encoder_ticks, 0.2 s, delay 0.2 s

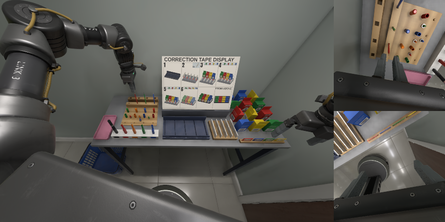R joints -39 135 32 120 -59 21 153, 445 -385 210, 0 0 -100, 0 -100 0, 110. L joints 114 34 -130 79 -69 25 59, 600 370 163, -1 0 -100, -96 -26 1, 16. Torso joints 754. Camera 125 21 596, 63 18 -76, 27 -96 0
1608,3583,2415,3411,1374,2289,3786,110,3350,2429,572,2949,1268,2330,2714,16,754

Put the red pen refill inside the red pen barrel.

1608,3583,2415,3411,1374,2290,3786,110,3342,2429,572,2948,1275,2322,2716,16,754
